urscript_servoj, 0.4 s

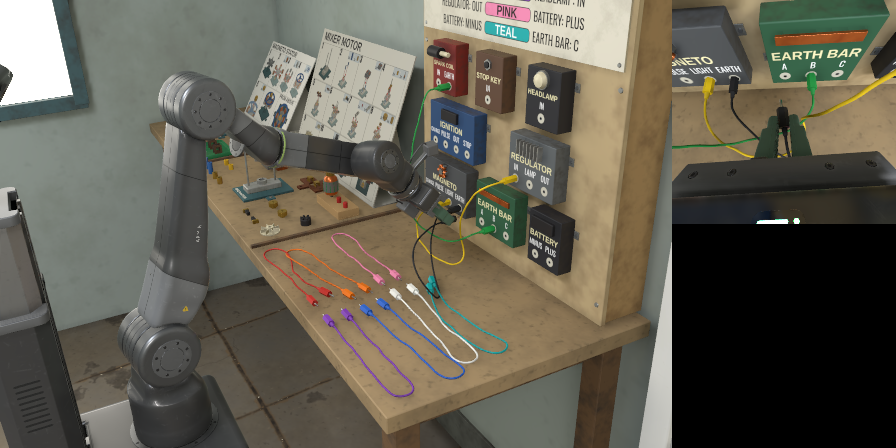R joints -11 25 86 -13 25 17, 682 33 928, 70 4 -71, 5 -100 0, 13. Torso joints 261. Base. Camera -46 -1096 1541, 36 83 -42, 91 -42 -6
servoj([-0.1890, 0.4414, 1.5010, -0.2284, 0.4359, 0.3030])
rq_move(225)
set_torso([0.261])
set_base([0.000, 0.000, 0.0000])

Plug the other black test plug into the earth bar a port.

servoj([-0.1868, 0.5417, 1.4449, -0.3374, 0.3970, 0.4417])
rq_move(254)
set_base([0.000, 0.000, 0.0001])
